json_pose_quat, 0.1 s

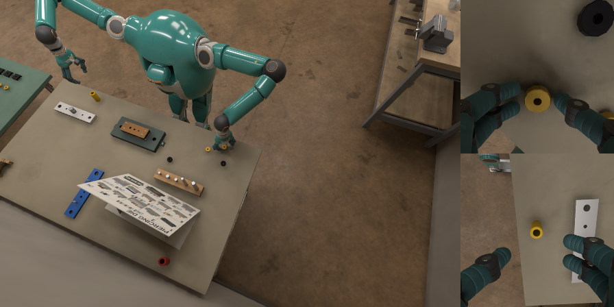R 294 -372 1068, 1 0 -100, 100 0 1, 53, tips 0 -36 145, 12 34 146, -12 34 146. L 311 410 870, 0 0 -100, 76 -65 0, 34, tips 0 26 145, 12 -25 146, -12 -25 147. Base. Camera 778 660 1983, -36 -17 -92, -37 93 -2
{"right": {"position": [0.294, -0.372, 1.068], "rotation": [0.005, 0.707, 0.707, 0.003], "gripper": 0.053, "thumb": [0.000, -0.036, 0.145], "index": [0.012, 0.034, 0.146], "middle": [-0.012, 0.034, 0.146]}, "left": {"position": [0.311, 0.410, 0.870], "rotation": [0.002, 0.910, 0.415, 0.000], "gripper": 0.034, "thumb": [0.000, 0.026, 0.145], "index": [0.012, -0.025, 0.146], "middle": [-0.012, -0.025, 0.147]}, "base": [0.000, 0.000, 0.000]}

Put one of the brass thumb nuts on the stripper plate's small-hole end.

{"right": {"index": [0.012, 0.035, 0.146], "middle": [-0.012, 0.035, 0.146]}, "left": {"gripper": 0.026, "thumb": [0.000, 0.021, 0.145], "index": [0.012, -0.021, 0.146], "middle": [-0.012, -0.020, 0.147]}}
